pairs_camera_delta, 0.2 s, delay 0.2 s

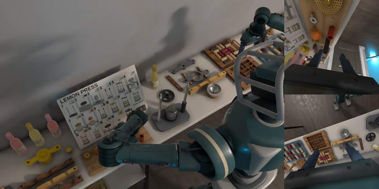R 520 -217 1369, 1 58 81, -90 37 -25, 82. L -125 254 1295, -55 74 39, 55 67 -49, 56. Base. Camera 1321, -1 -58 -81

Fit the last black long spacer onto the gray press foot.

R: position x=+0 y=+0 z=+0 | L: position x=-68 y=+14 z=-15 rotation rx=-0.1 ry=-6.7 rz=-9.8 | base forward=+0 left=+0 turn_left=+0.0
